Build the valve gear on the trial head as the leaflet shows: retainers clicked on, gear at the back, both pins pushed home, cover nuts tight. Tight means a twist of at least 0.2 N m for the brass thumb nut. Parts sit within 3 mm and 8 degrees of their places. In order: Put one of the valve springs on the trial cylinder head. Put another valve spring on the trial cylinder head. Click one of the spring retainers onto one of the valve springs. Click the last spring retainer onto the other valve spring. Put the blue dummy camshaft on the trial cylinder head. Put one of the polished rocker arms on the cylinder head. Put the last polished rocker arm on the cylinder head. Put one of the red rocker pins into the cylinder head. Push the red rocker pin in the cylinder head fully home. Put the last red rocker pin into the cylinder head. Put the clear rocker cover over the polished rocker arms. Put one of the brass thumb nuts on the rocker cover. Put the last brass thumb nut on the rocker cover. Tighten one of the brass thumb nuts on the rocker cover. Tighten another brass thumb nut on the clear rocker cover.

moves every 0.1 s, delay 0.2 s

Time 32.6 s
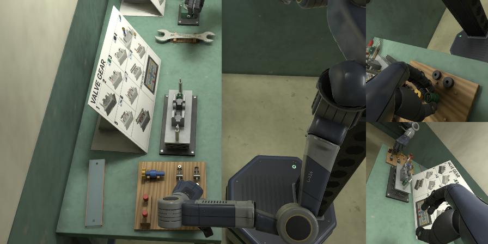C556 R511749535488596474460471413032t515524624i524570625m506570625r490540566l479539559e591743561 L505795373485598509446500416015t515469625i524440626m507440625r490459565l479461559e569738338

Li499505498m500507497r500500497l501499497
Li499506498r500500497
Lm500507497l500500498
Lt500487496r500500497l500500498
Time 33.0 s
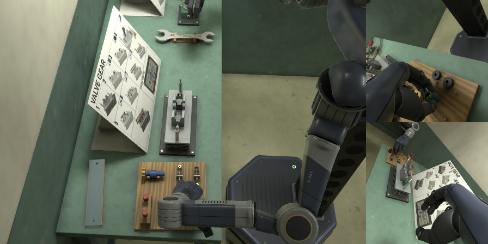C556 R511749535488596474460471413032t515524624i524570625m506570625r490540566l479539559e591743561 L505795373485598509446500416013t516468624i524440625m507440625r490459561l479460555e569738338

L501498500
L501493500t501486496r500499497l500499498
L501487501l500499498
L501479506500503500500i498507498
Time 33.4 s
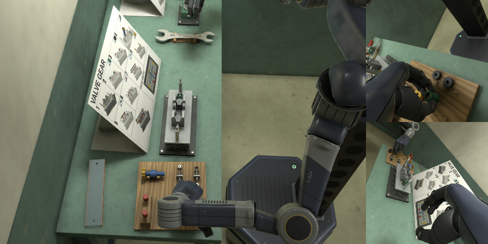C556 R511749535488596474460471413032t515524624i524570625m506570625r490540566l479539559e591743561 L505795373485598509446500416013t516468624i524440625m506440625r490460559l479460553e569737338

L499472513500506500500m500508497r499499499l500499499
L497471527500512500500t501485496l500499499e477486503
L496474538500518500500r500499499e468485509
L496475543500520500500r500499499e463486515
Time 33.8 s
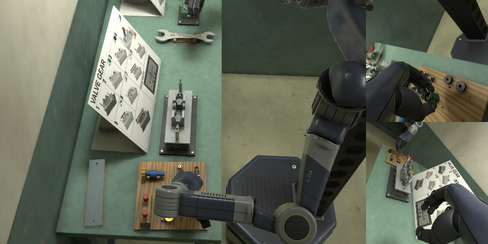C556 R511748535488596474460471413032t515524624i524570625m506570625r490540566l479539559e591743561 L504783380486598510438499422013t516468624i524440625m507440626r490458557l478459551e564733337

L496475544500520500500t500485495e462486519
L496475544500520500500e461485523
L496476543501520500500e460477525
L496476543501519500500e462472527
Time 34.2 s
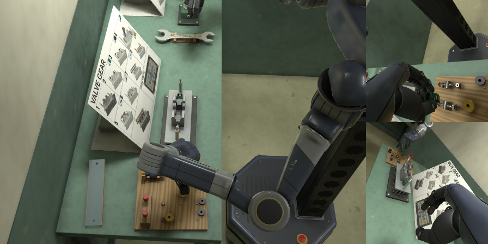C556 R511749535488596474460471413032t515524624i524570625m506570625r490540566l479539559e591743561 L501772400490599514417499445013t516468624i524440625m507440626r490457556l478458551e548726345

L496477544500519500500e463471533
L495482546500520500500e465472540
L495489546500521500500e469480547
L495504542501523500500e475493552
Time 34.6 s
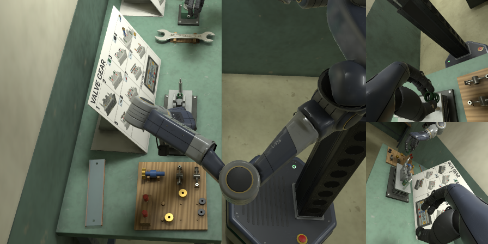C556 R511749535488596474460471413032t515524624i524570625m506570625r490540566l479539559e591743561 L499763420495599516404500473013t516468624i524440625m507440626r490457556l478458551e531714359

L497518535501523500500e482499550
L499523520500517500500
L500521506500511501500t500484495i499508497m499509496
L501512499t501483494
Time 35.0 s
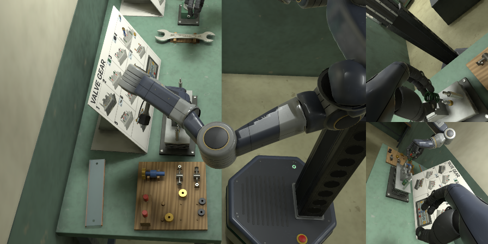C556 R511749535488596474460471413032t515524624i524570625m506570625r490540566l479539559e591743561 L497767435501599517400501502013t516468624i524440625m507440626r490457556l478458551e523712375

L501503498
L501499499500500500500
hold
hold
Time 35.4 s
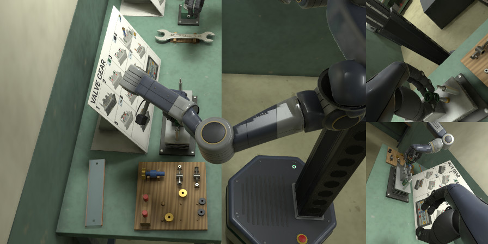C556 R511749535488596474460471413032t515524624i524570625m506570625r490540566l479539559e591743561 L496772435502599517400500509013t516468624i524440625m506440626r490457556l478458551e522714380

L501505499497500503500
L501511499495500505500
L502516500496500503500
L502517499
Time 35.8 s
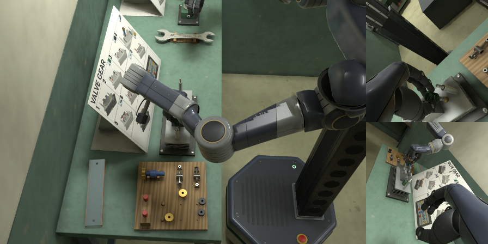C556 R511749535488596473460471413032t515524624i524570625m506570625r490540566l479539559e591743561 L496774435498599513400497509013t516468624i524440625m506440626r490457556l478458551e522714381

L501514498
L501510499
L501509499
L501508499
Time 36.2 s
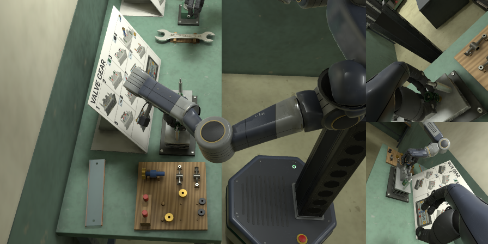C556 R511749535488596473460471413032t515524624i524570625m506570625r490540566l479539559e591743561 L496780435498599511400497509013t516468624i524440625m506440626r490457556l478458551e523716382

L501504499
hold
hold
Lt500492498i499504499m500505498
Lt499500500i500501500m500501500
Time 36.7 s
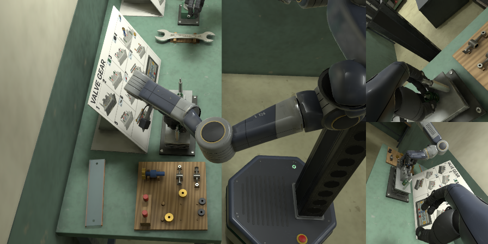C556 R511749535488596474460471413032t515524624i524570625m506570625r490540566l479539559e591743561 L496783435498599512400497509012t516468624i524440625m506440626r490457556l478458551e523718383

Lt500501500i500498500m500498500
Lt500502500i500497500m500497500
Lt500503500i500496500m500496500
hold
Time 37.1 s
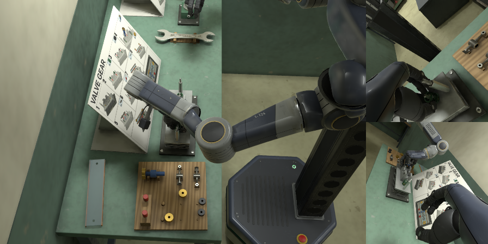C556 R511749535488596473460471413032t515524624i524570625m506570625r490540566l479539559e591743561 L496783435498599512400497509016t516470625i524438625m506439626r490457556l478458551e523718383

Lt500501500i500499500
hold
L501495499
L501484499e498490498
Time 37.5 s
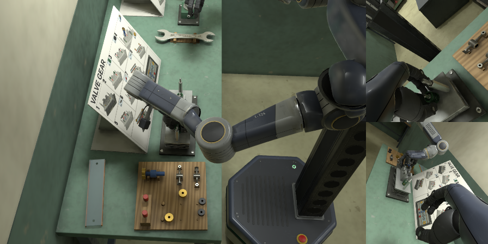C556 R511749535488596473460471413032t515524624i524570625m506570625r490540566l479539559e591743561 L496783435498599512400497509022t515472625i524435625m506436626r490457556l478458551e523718383

L501470498t500501500i500498500m500497500r500500503l500501503e497483495
L502458497499499500500r500501504e497480494
L505461487499498500500m500498499r500502507l501502506e499478485
L509477468498497499500e504475470
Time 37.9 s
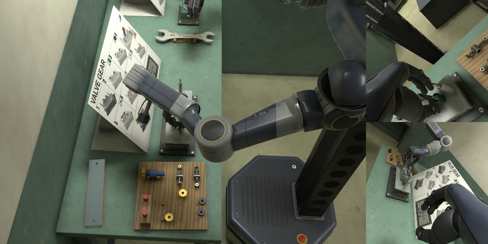C556 R511749535488596473460471413032t515524624i524570625m506570625r490540566l479539559e591743561 L496771435497599511400497509024t515472625i524434625m506433626r490458558l478459553e522712380

L513493454498496499500r500500503l500500503e508480462
L514504451498496499500r500500502l500500502e514492460
L514511452498496499500r500500502l500500502e517502463
L513516453498497499500e518506467
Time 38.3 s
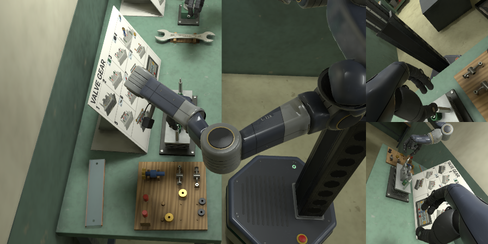C556 R511749535488596473460471413032t515524624i524570625m506570625r490540566l479539559e591743561 L501766418498600508400497503025t515473625i524434625m506433625r490459564l478460558e526704364

L513518454498497499500r500500501e519507470
L513519455498497499500e520507472
L513519455498497499500e521505474
L513519454498497499500e522505476
